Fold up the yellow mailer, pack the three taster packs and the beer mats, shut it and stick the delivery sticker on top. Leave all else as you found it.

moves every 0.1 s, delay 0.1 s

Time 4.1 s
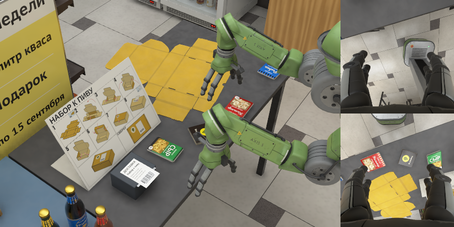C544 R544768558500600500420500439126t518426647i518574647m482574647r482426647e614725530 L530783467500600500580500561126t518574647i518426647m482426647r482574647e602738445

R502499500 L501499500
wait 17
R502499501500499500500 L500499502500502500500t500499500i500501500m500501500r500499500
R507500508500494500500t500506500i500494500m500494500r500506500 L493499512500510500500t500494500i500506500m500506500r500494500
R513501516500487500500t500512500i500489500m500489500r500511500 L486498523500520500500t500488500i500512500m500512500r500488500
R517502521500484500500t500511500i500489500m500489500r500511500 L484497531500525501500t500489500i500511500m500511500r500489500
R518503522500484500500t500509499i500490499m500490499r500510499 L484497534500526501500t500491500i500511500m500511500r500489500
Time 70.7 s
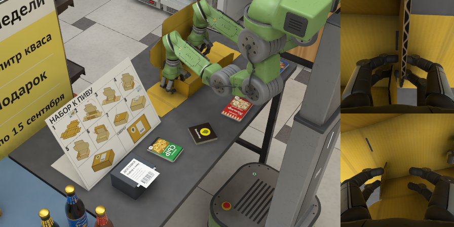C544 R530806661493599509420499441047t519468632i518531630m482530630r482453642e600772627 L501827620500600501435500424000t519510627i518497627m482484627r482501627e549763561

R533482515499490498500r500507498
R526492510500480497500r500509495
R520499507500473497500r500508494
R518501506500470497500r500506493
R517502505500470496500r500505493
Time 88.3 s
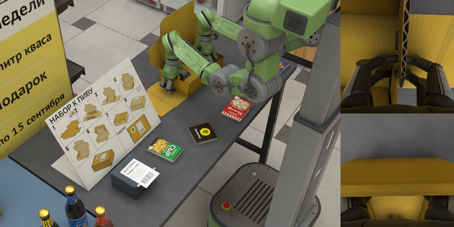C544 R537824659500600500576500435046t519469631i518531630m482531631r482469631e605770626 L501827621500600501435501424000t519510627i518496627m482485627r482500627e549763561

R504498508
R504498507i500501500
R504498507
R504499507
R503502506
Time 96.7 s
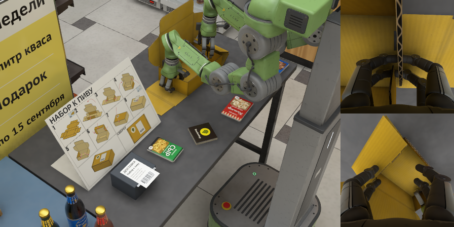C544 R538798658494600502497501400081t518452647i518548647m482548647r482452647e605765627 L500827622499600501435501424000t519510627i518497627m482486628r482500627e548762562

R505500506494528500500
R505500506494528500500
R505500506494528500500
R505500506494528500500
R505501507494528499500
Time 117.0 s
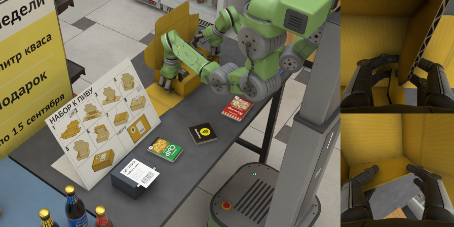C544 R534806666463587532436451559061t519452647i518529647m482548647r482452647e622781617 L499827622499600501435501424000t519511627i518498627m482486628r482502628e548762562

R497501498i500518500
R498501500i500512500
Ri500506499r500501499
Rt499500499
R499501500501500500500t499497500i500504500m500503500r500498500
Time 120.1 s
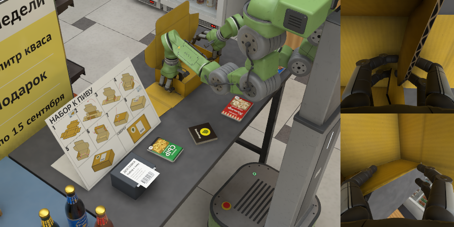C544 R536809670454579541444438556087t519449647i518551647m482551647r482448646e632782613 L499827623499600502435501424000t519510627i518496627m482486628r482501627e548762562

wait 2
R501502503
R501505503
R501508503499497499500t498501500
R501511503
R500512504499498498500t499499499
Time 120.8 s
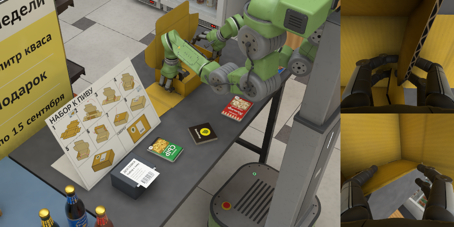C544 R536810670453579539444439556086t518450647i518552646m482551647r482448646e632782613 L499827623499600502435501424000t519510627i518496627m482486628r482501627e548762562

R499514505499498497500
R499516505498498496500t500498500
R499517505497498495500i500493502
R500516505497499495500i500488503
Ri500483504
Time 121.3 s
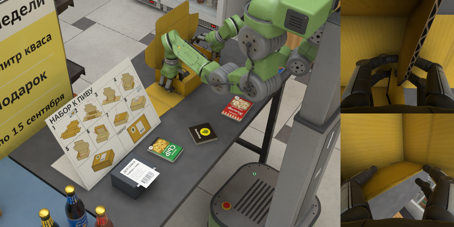C544 R535813670455581538441441556102t518448646i518565644m482551647r482448646e630782614 L499827623499600502435501424000t519509627i518496627m482486628r482501628e548762563

Ri500487504m500499500r500502500
Rt501505500i500483504m500492500r500508500
Rt501506500i500482504m500490500r500510500
hold
hold
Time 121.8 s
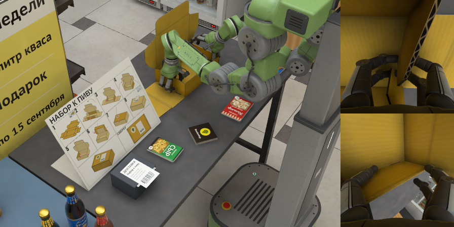C544 R536813670455581538441441556099t519452646i518567644m482544647r482456646e630782614 L499827623499600502435501424000t519509627i518496627m482486628r482501628e548762563

R500512504497500497500
R499511504496501497500i500482504
R498511503495502497500t500499500i500484503m500503500r500498500
R498509502496502497500t500498500i500486503m500505500r500496500
R500503501497502498500i500484503m500506500r500495500
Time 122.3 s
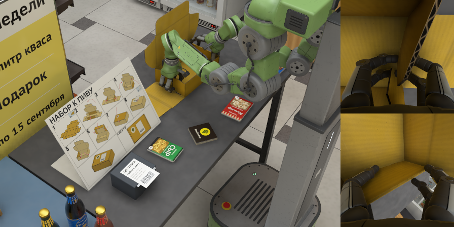C544 R535814670454581537443441557097t519452647i518565644m482543647r482457646e630782614 L499827623499600502435501424000t519509627i518496627m482486628r482501628e548762562

R501496501498502499500t500498500i500485503m500505500r500495500
R501489500t500501500i500486503m500499500r500501500
R500485499499499498500t499500500i500489502m500502500r500497500
R496486496500496495500t499499500i500495501m500503500
R492489495501494494500t500497500i500499500m500505500r500495500
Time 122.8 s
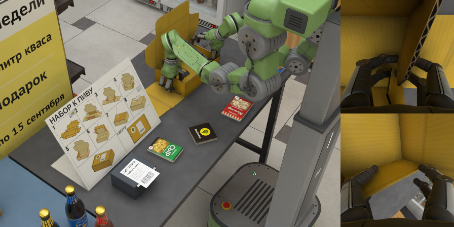C544 R535809669455582536442443558086t519451647i518552647m482548647r482452647e627782615 L499827623499600502435501424000t519509627i518496627m482486628r482501627e548762562

R493494496501495495500t500497500
R496498499t500497500
R498500500500499499500
Rr500499500
hold
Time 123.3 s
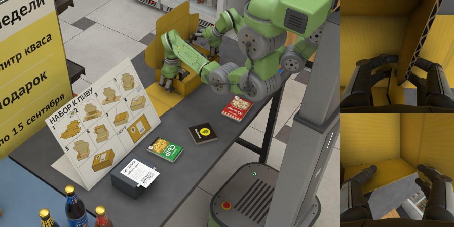C544 R533806668458584535435445553088t519448647i518552647m482552647r482448647e624781616 L499827623499600502435501424000t519509627i518496627m482486628r482501627e548762562

Rt499499500
hold
hold
hold
R500500500
hold
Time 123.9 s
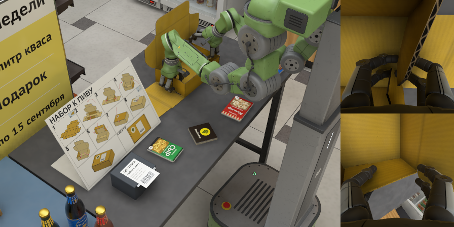C544 R533806668458584535436445553089t518447647i518552647m482552647r482448647e624781616 L499827623499600502435501424000t519509627i518496627m482486628r482501627e548762562

hold
R499501500
hold
R501503499501500500500t500502500r500501500 L502517496
R503506497502501502500t500511500i500485500m500486500r500515500 L502518496
R504508496503501504500t500520498i500471497m500471497r500530497
R503509498503501505500t500526496i500462493m500462493r500538493 L503519496
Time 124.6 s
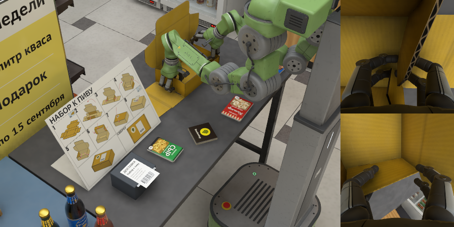C544 R535808667456582537438442553063t518459646i518538646m482538647r482462646e629782615 L499827623499600502435501424000t519509627i518496627m482486628r482501627e548762562

R502507502502502505500t500515498i500479496m500478496r500521496
R503505505500503503500t500499501i500501501m500501501r500498501
R504502507499503502500t500490502i500515504m500515504r500484504
R504501507t500485496i500522499m500522499r500478499
R503501506t500479500i500522502m500522502r500479502
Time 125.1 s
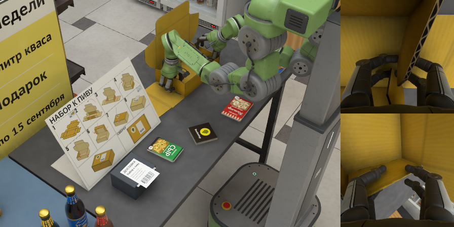C544 R537809668452579539443438555050t519465644i518530645m482531645r482469645e633782613 L499827623499600502435501424000t519509627i518496627m482486627r482501627e548762562

R502501505t500479501i500520502m500517502r500483502
R502501505500500499500t500483502i500517502m500510502
R503501505t500489500i500514500
Rt499494500i500502500r500499500
R502501503t499497500i500497500
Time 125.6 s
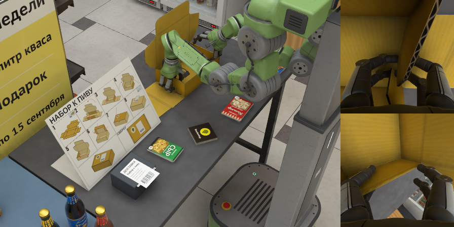C544 R537809669453578540444438556092t519445646i518553646m482548647r482452647e633782613 L499827623499600502435501424000t519509627i518496627m482486627r482501627e548762562

Rt499499500
Rt499501500i500497500
Rt499502500
Rt499503500
R502502504501496498500t499504501
R502504505t499505501
R502506505500497498500t499505500
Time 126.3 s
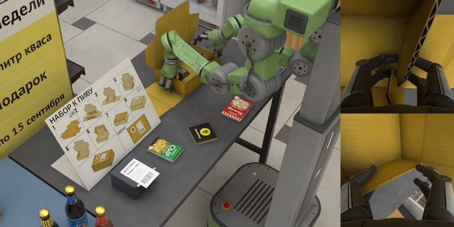C544 R538809669453579540444438555084t519448647i518548646m482548647r482452647e633782613 L500827623499600502435501424000t519509626i518496627m482486627r482501627e548762562

R502509504498497497500t499505500
R501512504498497496500t499504500
R502514504497497495500t499503500
R502515504496497494500i500496501
R501515504496497494500t499501500i500493502
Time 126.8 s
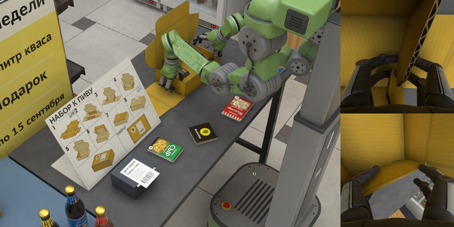C544 R538811669457583536441444558087t518454647i518557645m482548647r482452647e630782614 L500827623499600502435501424000t519509626i518496627m482486627r482501627e548762563

R501515504496498494500i500488503
R502514504496498494500t500499500i500485503
Rt500498500i500482503
Ri500479503
Rt500496499i500477503
Ri500475503
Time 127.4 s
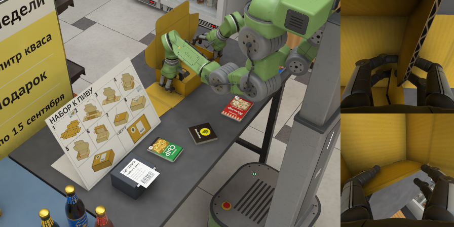C544 R538811669458584535440445558089t518455647i518559645m482548647r482452647e629782614 L500827623499600502435501424000t519509626i518496627m482486627r482501627e548762563

R501514504496499494500t500496499i500473502
R500514503494501494500i500471502
R500514501492502493500t500496500i500470502
R500513500491503491500i500469502
R501510500489504488500i500467501
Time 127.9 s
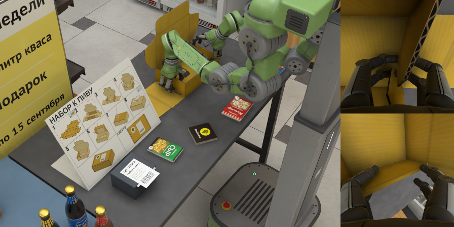C544 R537810669460586533441449562090t518451646i518557645m482548647r482452647e627782616 L500827623499600502435501424000t519509627i518496627m482486627r482501627e548762563

R502508500486503483500i500466501
R502506501484501480500i500464500
R501506501483501479500t500501500i500463499
R501506500483501479500t500502500i500461499
R501506500483501478500t500502500i500461498
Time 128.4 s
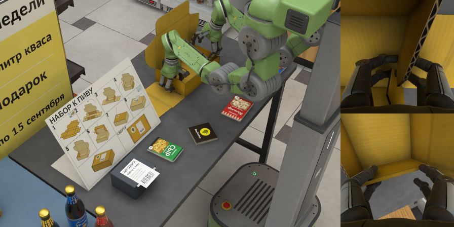C544 R538806668481597515433476570089t518451646i518555646m482548647r482452647e611776625 L500827623499600502435501424000t519509627i518496627m482486627r482501627e548762563

R500507500483501478500i500460498
R500508500483501479500i500459497
R502510500485499481500i500458497
R503512500488495485500i500458496
R505515500491492489500
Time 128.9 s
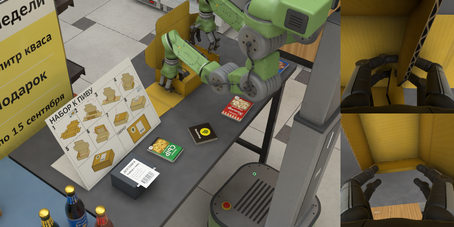C544 R538802669504600496429506571073t518452646i518541645m482548647r482452647e597763634 L500827623499600502435501424000t519509627i518496627m482486627r482501627e548762562

R505516500494492493500i500471497
R504515500498494497500i500489501
R502512499500496499500i500505505
Ri500514507
Ri500522508
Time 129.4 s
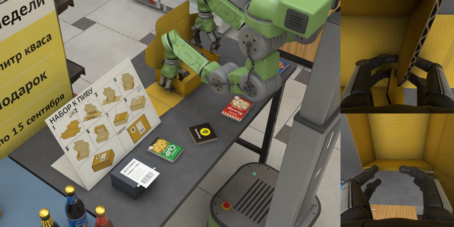C544 R539803669506600493423509564045t519452646i518512640m482548647r482452647e597762635 L500827623499600502435501424000t519509627i518496627m482486627r482501627e548762562

R498501501500500500500i500529509 L499501501500500500500
Ri500536508
Ri500543506
Ri500544503
Ri500547501
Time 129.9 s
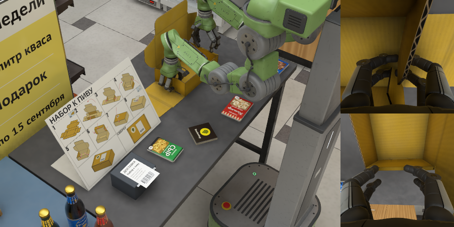C544 R538802670505600494423508564059t518452646i518527645m482548647r482452647e597762635 L499826624499600502435501424000t519510629i518496629m482486629r482502629e548762562

R502509499i500547498 L501505499i500510495r500492495
R504519498501500498500i500545496 L501512497
R506528498503500498500i500541495e508515492 L502519495499501499500
R505531498503500499500i500538495 L503520495
R503531500502501498500i500536495
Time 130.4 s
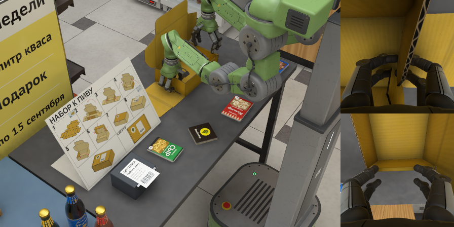C544 R540803668498600500423498563082t518452646i518550645m482548647r482452647e601766632 L499826623499600503435502424000t519509627i518496627m482486628r482501628e547762563

R501530502499501496500i500530496
R502528501i500489503 L502519496
Rt501505504i500476506
Rt501507504i500469506
R505526498504500499500t501509504i500464506
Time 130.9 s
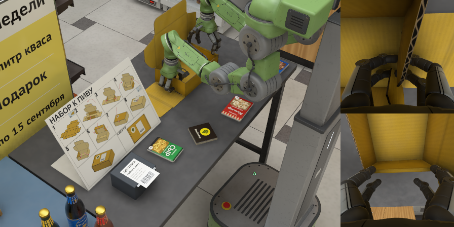C544 R538804669501600496423503564116t518445645i518577641m482548647r482452647e599765634 L499827623499600503435502424000t519509627i518495627m482486628r482501627e547762563

Rt502511504i500459505
Rt502514504i500454504
R507527497t502516504i500449503
Rt502518503i500445501
R508527496t502520503i500441500
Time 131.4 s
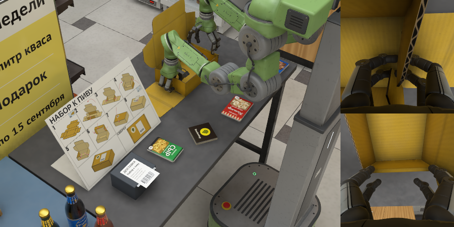C544 R538804670501600496423503564115t518443646i518574642m482548647r482452647e598764634 L499827623499600503435502424000t519509627i518495627m482486628r482501627e547762562

R498502502500500500500t502522502i500437498 L498502502500500500500
Rt502524501i500435497 Lr500494497
Rt500514499i500461493
Rt499500499i500510503
Rt499494499i500530507 L502504497500500500500
